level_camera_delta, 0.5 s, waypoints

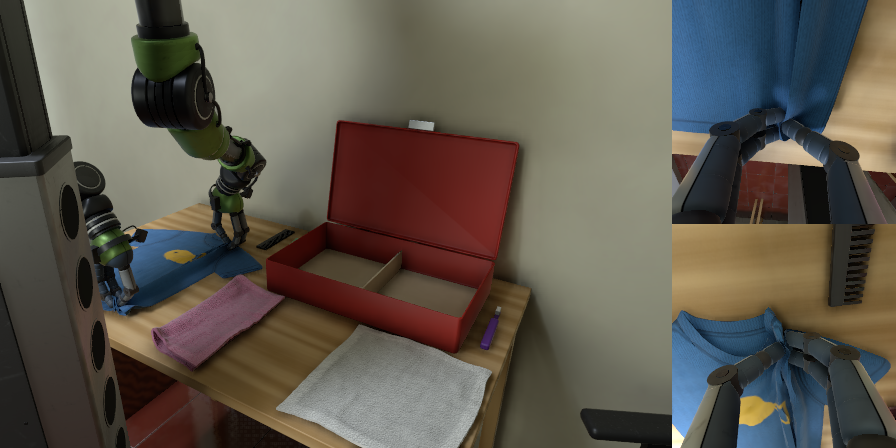R -258 509 1081, 2 100 -1, 86 -3 -51, 0, tips 0 -7 142, 12 9 145, -12 9 145. L -420 509 803, -2 100 1, 86 3 -50, 0, tips 0 5 142, 12 -7 144, -12 -8 144. Base. Camera 527, 1 39 92, 100 -2 0

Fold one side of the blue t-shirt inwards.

R493458504500500502500t500517491i500486494m500485494 L493458504499500498500t500484491i500513494m500513494 B500500500
